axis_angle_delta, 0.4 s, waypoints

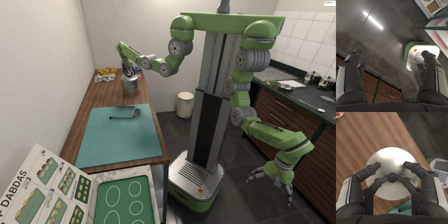R -4 -777 191, -28 -8 -96, -28 96 0, 49, tips 18 -32 147, 18 33 147, -18 17 148, -18 -17 148. L 343 453 84, 0 0 -100, 0 -100 0, 126, tips 18 74 147, 18 -74 147, -18 -74 147, -18 74 147. Base. Camera 926 346 708, -68 -50 -54, -61 79 3

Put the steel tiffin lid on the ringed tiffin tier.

right position: 0.1 0.0 -0.4; rotation: 0.24 -0.97 0.02 1.3; gripper: 5.0; thumb: 0.0 0.0 0.0; index: 0.0 0.0 0.0; middle: 0.0 -1.7 -0.7; ring: 0.0 1.5 -0.6
left position: 0.0 0.0 0.0; rotation: -1.00 0.02 0.01 0.1
base: 0.0 0.0 0.0
